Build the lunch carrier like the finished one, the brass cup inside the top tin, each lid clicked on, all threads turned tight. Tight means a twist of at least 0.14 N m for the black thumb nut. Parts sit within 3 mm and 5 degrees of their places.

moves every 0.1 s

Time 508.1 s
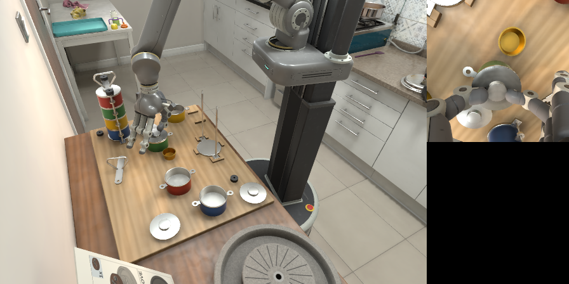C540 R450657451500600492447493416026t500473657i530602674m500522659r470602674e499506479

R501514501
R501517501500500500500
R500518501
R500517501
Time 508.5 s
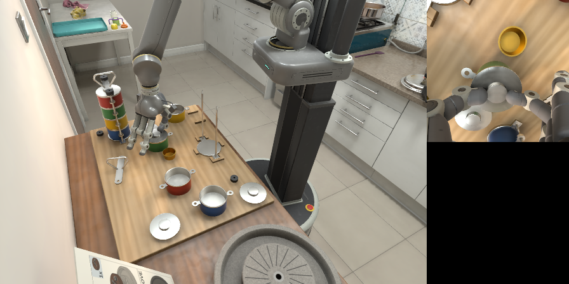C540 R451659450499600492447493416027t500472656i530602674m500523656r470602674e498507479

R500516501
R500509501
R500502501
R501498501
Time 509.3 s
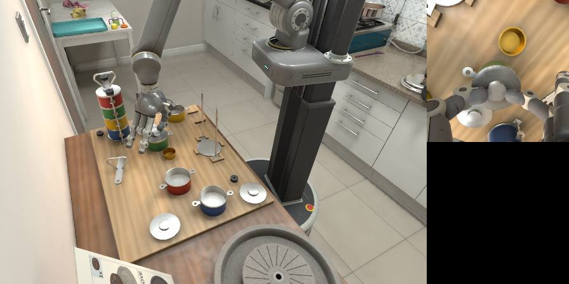C540 R451657451500600492447493416025t500473658i530606672m500521660r470606672e500505480

R500496500i500503498r500503498
hold
hold
hold
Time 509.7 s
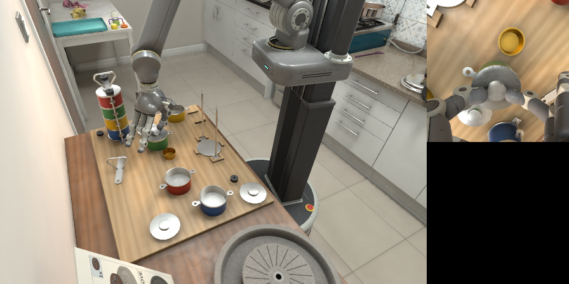C540 R450656451500600492447493416025t500473658i530607671m500521660r470607671e500504480

R504500503
R509500507i500501499m500493496r500501499
R512499510
R514499511
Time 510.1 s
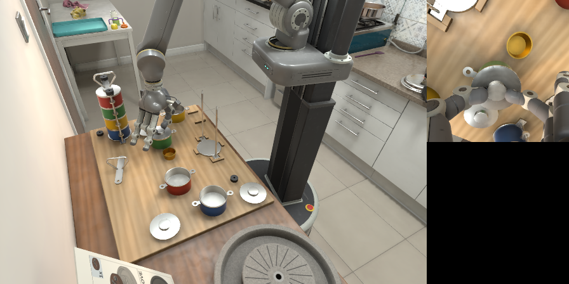C540 R455656454500600492447493416025t500473658i530604673m500521660r470604673e501503481

R515499512
R515500512
R512500510
R510500508
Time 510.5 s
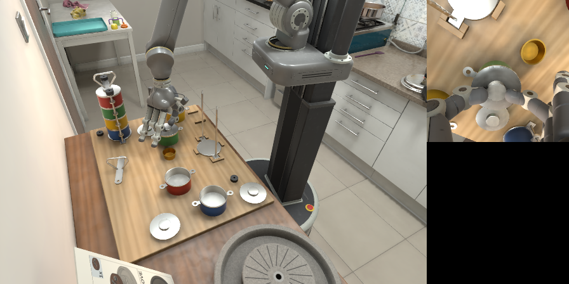C540 R461656458499600492447493416025t500473658i530603673m500521660r470603673e503500484

hold
R502499501
hold
hold
R500502501t500506498i500506496m500490495r500506496
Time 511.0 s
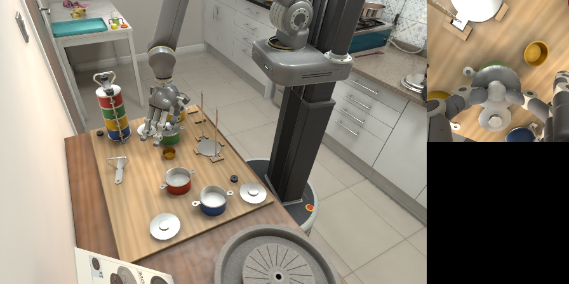C540 R462656459500600492447493416025t500473658i530603673m500521660r470603673e503499485

R500505501t500507497m500488494
R499504500t500502499i500502499m500496498r500502499
Rt500499500i500499501m500501500r500499501
Rt500497500m500502500
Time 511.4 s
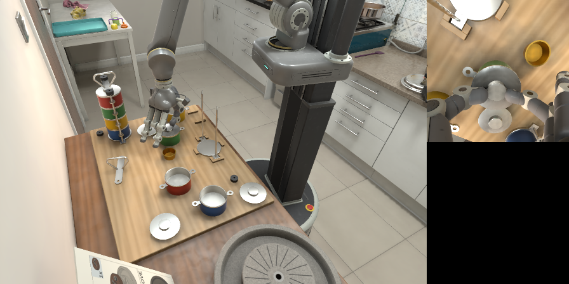C540 R461657459500600492447493416025t500473658i530605673m500521660r470605673e502500484

Rt500496500m500504500
Rt500492500i500506496m500509500r500506496
Rt500495500i500511493m500509500r500511493
Ri500510493m500506500r500510493
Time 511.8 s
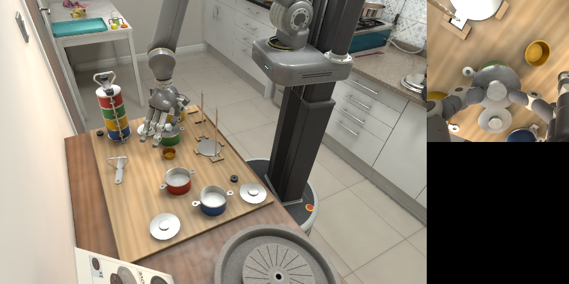C540 R461657459500600492447493416039t500467658i530609670m500529660r470609670e502500484

R500499500i500508494r500508494
R499492502500499501500
R497484504500498503500i500512490r500512490
R492481509500494507500
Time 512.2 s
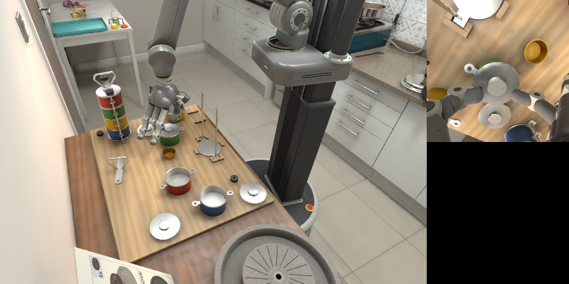C540 R461653460498600492448492415042t500466658i530615665m500531660r470615665e505497485

R487483514500491511500
R484487516501490512500
R483491517502490513500i500505496r500505496
R482496517502489513500
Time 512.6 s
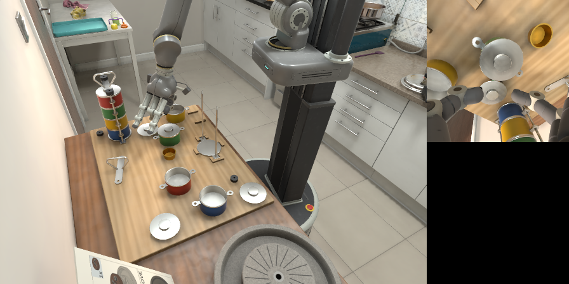C540 R454647467481598492463485408042t500466658i530622659m500531660r470622659e510492489

R481500517502489513500
R479505518503491511500i500501499r500501499
R479509515504492508500
R481515508504495498500
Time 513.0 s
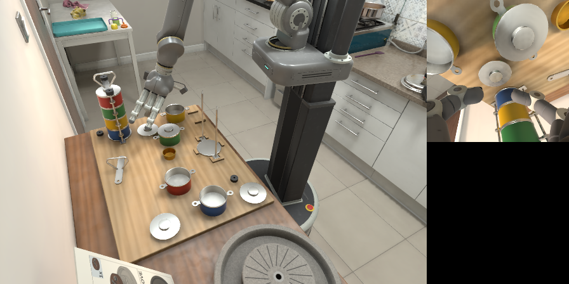C540 R444649474467594492480485403042t500466658i530625657m500531660r470625657e507494489

R484519501504499488500
R486520498504501484500
R490520497504500484500
R492520498503500485500
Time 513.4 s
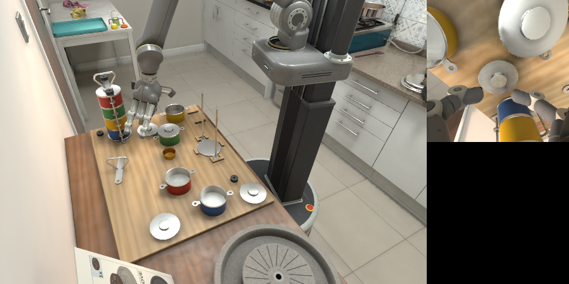C540 R439658474488599498479495402042t500466658i530625657m500531660r470625657e496505492

R493519498502500487500
R496512499501500492500
hold
hold
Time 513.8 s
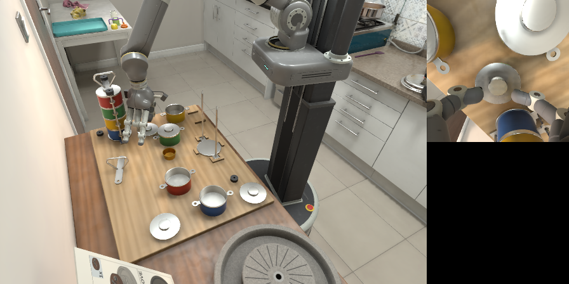C540 R437664473501600500479500402042t500466658i530625657m500531660r470625657e490513493

hold
R500505500
R501509499500501501500
R502509499
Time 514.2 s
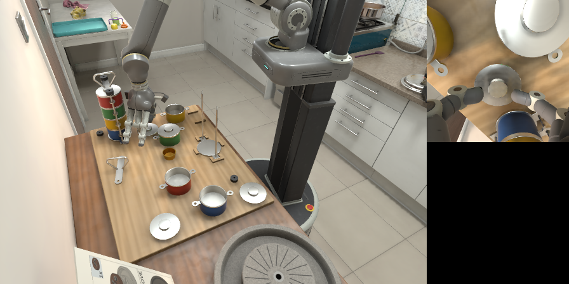C540 R437665473500600500478500402042t500466658i530625657m500531660r470625657e490514492

R501507500
R500504500
hold
hold
